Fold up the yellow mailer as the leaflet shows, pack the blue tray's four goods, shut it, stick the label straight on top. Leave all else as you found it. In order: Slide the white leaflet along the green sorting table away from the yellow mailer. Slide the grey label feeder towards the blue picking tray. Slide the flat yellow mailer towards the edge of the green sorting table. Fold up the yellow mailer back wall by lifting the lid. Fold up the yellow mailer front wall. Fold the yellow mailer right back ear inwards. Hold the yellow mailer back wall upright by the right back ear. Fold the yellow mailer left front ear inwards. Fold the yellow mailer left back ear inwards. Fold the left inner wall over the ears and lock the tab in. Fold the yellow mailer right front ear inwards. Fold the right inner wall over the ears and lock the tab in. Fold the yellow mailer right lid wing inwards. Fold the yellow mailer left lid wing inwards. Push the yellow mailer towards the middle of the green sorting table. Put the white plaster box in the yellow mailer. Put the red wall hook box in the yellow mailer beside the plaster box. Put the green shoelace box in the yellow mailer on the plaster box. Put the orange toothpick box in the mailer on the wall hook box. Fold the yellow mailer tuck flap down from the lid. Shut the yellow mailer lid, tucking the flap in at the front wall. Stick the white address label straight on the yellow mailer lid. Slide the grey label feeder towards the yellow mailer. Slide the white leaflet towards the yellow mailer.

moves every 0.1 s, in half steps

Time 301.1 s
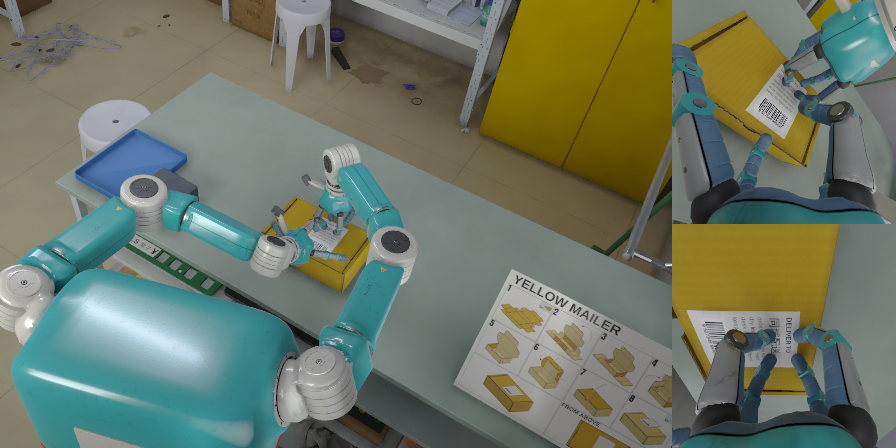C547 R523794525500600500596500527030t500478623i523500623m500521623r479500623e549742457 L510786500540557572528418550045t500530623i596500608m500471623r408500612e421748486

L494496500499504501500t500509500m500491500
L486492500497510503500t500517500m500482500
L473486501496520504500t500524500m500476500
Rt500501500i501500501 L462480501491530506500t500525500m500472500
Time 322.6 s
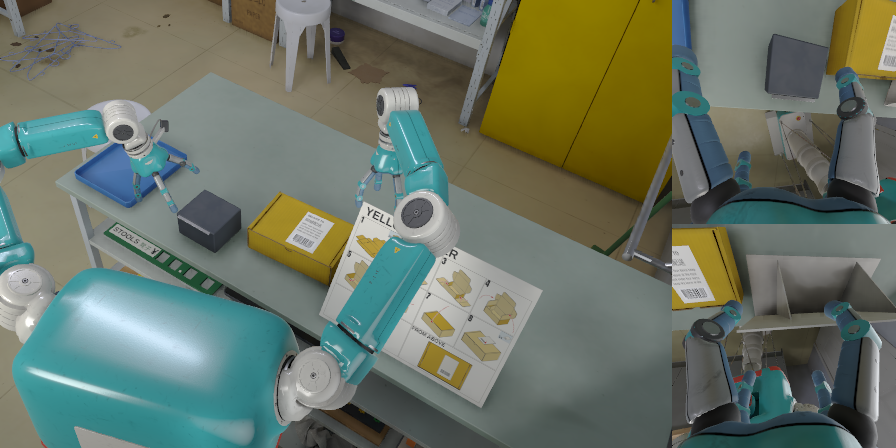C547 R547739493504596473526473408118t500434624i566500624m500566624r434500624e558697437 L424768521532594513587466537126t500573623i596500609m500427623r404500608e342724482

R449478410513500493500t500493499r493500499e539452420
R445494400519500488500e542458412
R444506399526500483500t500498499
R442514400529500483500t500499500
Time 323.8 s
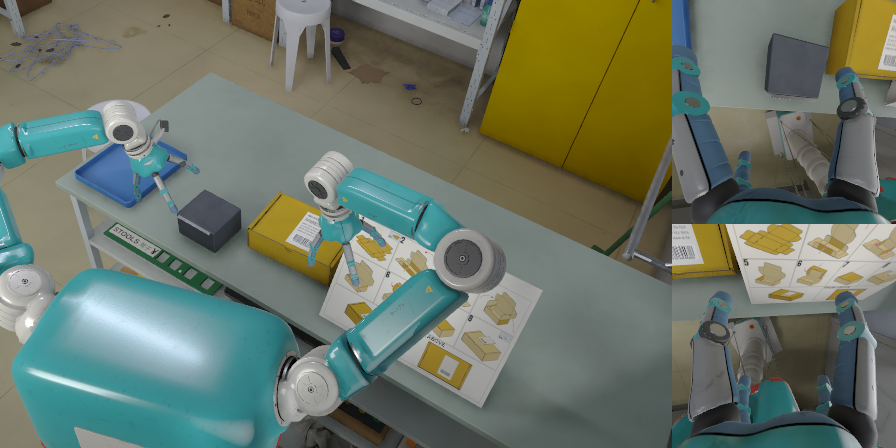C547 R526742457523597505523499403126t500427623i573500623m500573623r427500623e569684407 L424768521532594513587466537126t500573623i596500609m500427623r404500608e342724482

hold
hold
hold
hold
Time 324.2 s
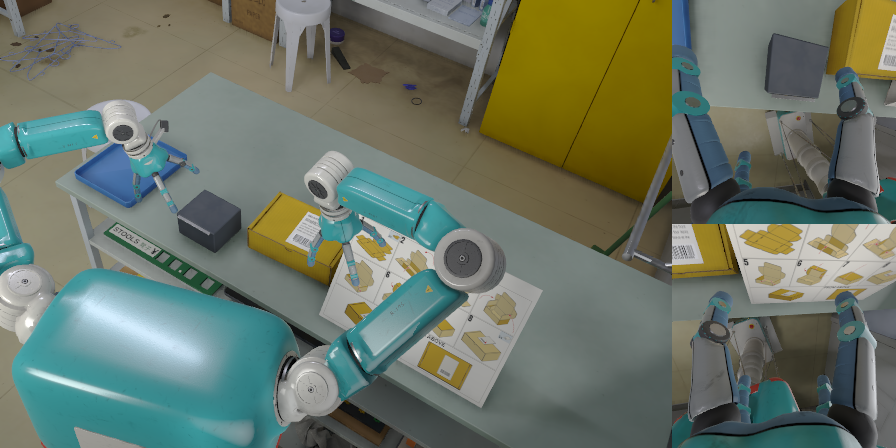C547 R526742457523597505523499403126t500427623i573500623m500573623r427500623e569684408 L424768521532594513587466537126t500573623i596500609m500427623r404500608e342724482

hold
hold
hold
hold
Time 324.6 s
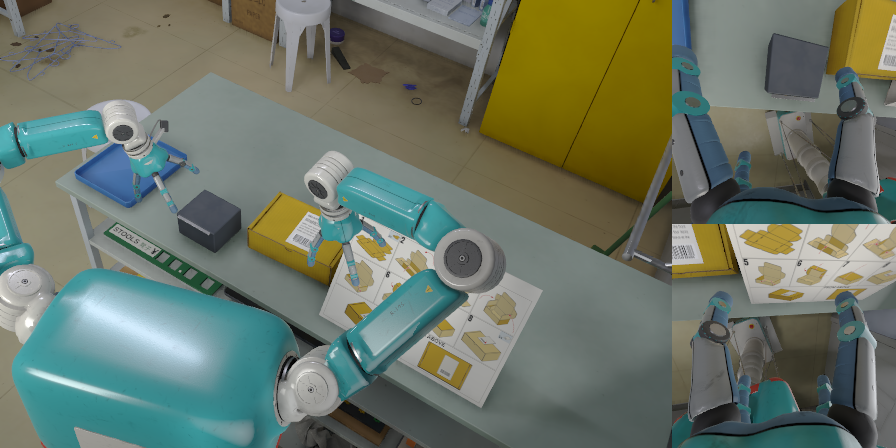C547 R526742457523597505523499403126t500427623i573500623m500573623r427500623e569684408 L424768520532594513587466537126t500573623i596500609m500427623r404500608e342724482

done
